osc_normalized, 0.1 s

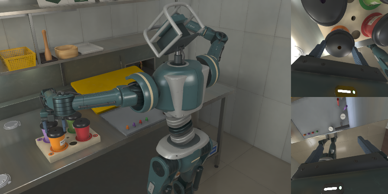R 400 -338 435, 0 0 -100, 0 -100 0, 110. L 430 501 152, 1 0 -100, -49 -87 0, 82. Base. Camera -814 840 902, 72 -55 -43, -61 -79 -2

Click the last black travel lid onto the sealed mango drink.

[0.000, 0.000, 0.000, 0.000, 0.000, 0.000, -1.00, -0.002, 0.001, -0.024, 0.000, 0.000, 0.000, -0.41, 0.000, 0.000, 0.000]
